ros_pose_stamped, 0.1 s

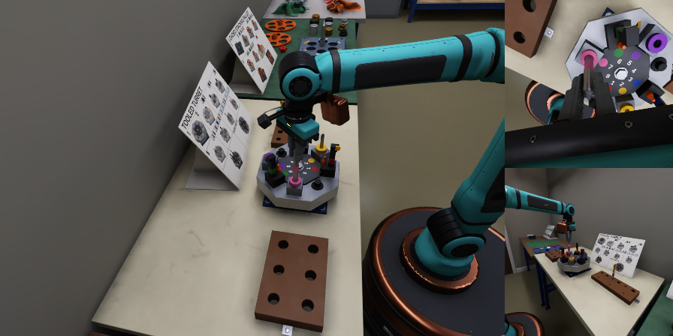R 599 95 1027, 0 0 -100, 68 -73 0, 15. Camera 557 710 1573, 19 -70 -69, -98 -19 -7
pose: {position: {x: 0.5986, y: 0.0954, z: 1.0266}, orientation: {x: 0.930, y: 0.367, z: 0.000, w: 0.000}}
gripper: {position: 0.0152}

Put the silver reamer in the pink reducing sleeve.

pose: {position: {x: 0.5989, y: 0.0950, z: 1.0205}, orientation: {x: 0.930, y: 0.367, z: -0.001, w: 0.000}}
gripper: {position: 0.0067}
